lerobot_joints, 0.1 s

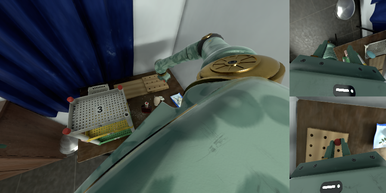R joints 61 70 -102 80 77 -69 148, 347 -589 91, -6 -41 -91, -99 14 0, 21. L joints 61 50 -56 89 106 -114 -82, 512 328 278, 8 -4 -100, 48 -87 7, 63. Torso joints 428. Base. Head -47 57. Camera 86 -52 703, 37 -40 -84, -74 -68 0
{"right_j1.pos": 60.8, "right_j2.pos": 69.7, "right_j3.pos": -102.0, "right_j4.pos": 80.2, "right_j5.pos": 76.7, "right_j6.pos": -69.4, "right_j7.pos": 147.9, "right_grip.pos": 19, "left_j1.pos": 61.4, "left_j2.pos": 49.7, "left_j3.pos": -55.7, "left_j4.pos": 89.2, "left_j5.pos": 106.3, "left_j6.pos": -113.6, "left_j7.pos": -81.8, "left_grip.pos": 58, "t1.pos": 428.4, "forward.pos": 0.0, "left.pos": 0.0, "turn_left.pos": 0.0, "pan.pos": -47.4, "tilt.pos": 56.7}

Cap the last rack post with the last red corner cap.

{"right_j1.pos": 65.7, "right_j2.pos": 76.6, "right_j3.pos": -99.5, "right_j4.pos": 92.6, "right_j5.pos": 73.1, "right_j6.pos": -73.1, "right_j7.pos": 136.2, "right_grip.pos": 0, "left_j1.pos": 61.4, "left_j2.pos": 49.7, "left_j3.pos": -55.7, "left_j4.pos": 89.1, "left_j5.pos": 106.3, "left_j6.pos": -113.6, "left_j7.pos": -81.9, "left_grip.pos": 58, "t1.pos": 428.5, "forward.pos": 0.0, "left.pos": 0.1, "turn_left.pos": 0.0, "pan.pos": -47.4, "tilt.pos": 56.7}
